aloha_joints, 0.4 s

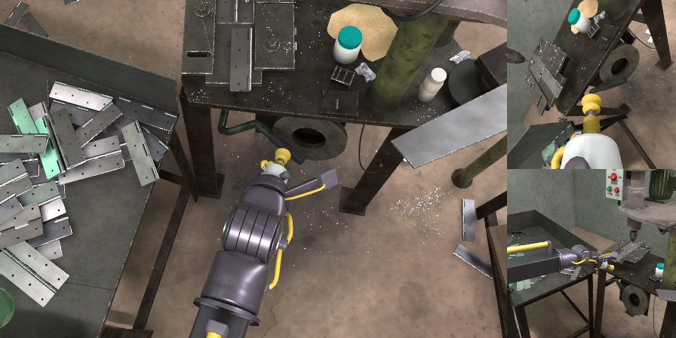R joints -37 83 203 207 0 -29 -143, 876 633 733, 64 49 -59, 20 -85 -49, 40. Torso joints 447. Camera 684 434 1496, 17 26 -95, 82 -57 0
[-0.654, 1.457, 0.203, 0.207, 0.003, -0.513, -2.492, 1.00, 0.447]

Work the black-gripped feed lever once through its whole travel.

done
